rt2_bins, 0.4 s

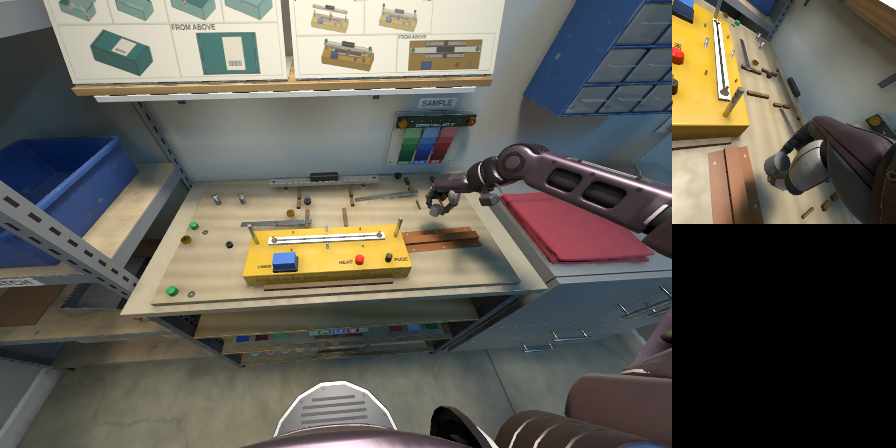R 520 -293 138, 1 0 -100, 75 67 0, 10, tips 13 23 104, 13 55 105, 5 37 53, -8 35 47, -18 35 43. Base. Camera 129 -9 544, 66 -4 -75, -7 -100 0

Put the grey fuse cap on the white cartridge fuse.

0 102 163 143 128 129 185 255 128 128 128 128 128 128 128 128 128 128 128 128 128 128 128 128 128 128
